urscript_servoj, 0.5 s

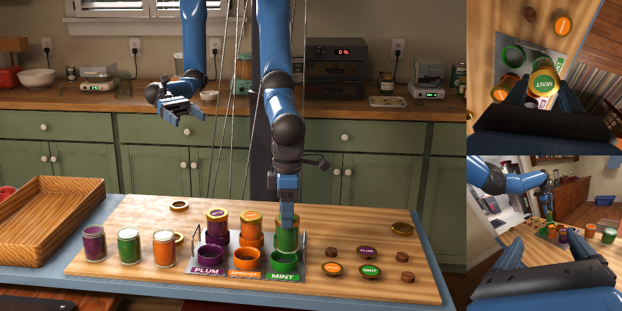R joints -28 -5 105 73 -60 107, 383 158 290, 8 98 -17, 100 -8 0, 86. L joints 49 37 56 0 -92 -92, 450 645 159, 0 0 -100, 68 73 0, 59. Torso joints 832. Base. Camera 1239 1386 731, -60 -71 -36, -76 65 -2
servoj([-0.4947, -0.0894, 1.8295, 1.2691, -1.0469, 1.8688]) # right
rq_move(22) # right
servoj([0.8599, 0.6408, 0.9731, 0.0016, -1.6142, -1.6101]) # left
rq_move(95) # left
set_torso([0.832])
set_base([0.000, 0.000, 0.0000])

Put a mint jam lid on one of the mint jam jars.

servoj([-0.4940, -0.0898, 1.8309, 1.2692, -1.0479, 1.8692]) # right
servoj([0.8566, 0.6419, 0.9335, 0.0007, -1.5737, -1.5684]) # left
rq_move(120) # left
set_base([0.000, 0.000, -0.0001])
